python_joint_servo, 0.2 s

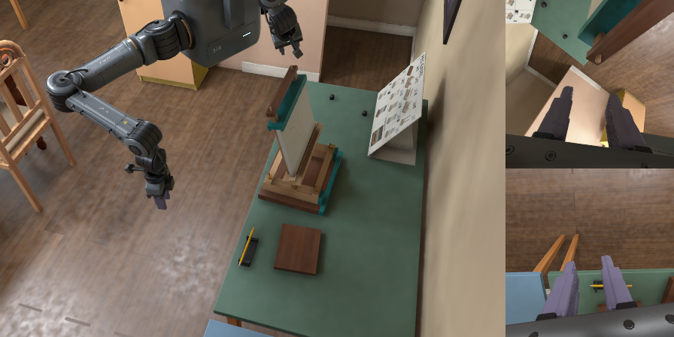R joints 102 91 -112 114 -82 -4 70, 329 -500 318, -1 0 -100, -67 74 1, 30. L joints 147 9 -113 130 -70 64 -16, 236 133 552, -30 46 -84, -52 -81 -26, 42. Torso joints 575. Base. Camera 1188 -829 1464, -51 42 -75, 65 76 -2
right.servo_j([1.779, 1.593, -1.948, 1.986, -1.423, -0.069, 1.225])
right.gripper.move(0.030)
left.servo_j([2.562, 0.158, -1.964, 2.270, -1.228, 1.115, -0.271])
left.gripper.move(0.042)
torso.move(0.575)
base.move(0.000, 0.000, 0.000)

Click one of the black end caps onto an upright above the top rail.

right.servo_j([1.778, 1.596, -1.948, 1.989, -1.422, -0.071, 1.226])
left.servo_j([2.562, 0.157, -1.965, 2.270, -1.229, 1.116, -0.271])
base.move(-0.001, -0.003, 0.044)
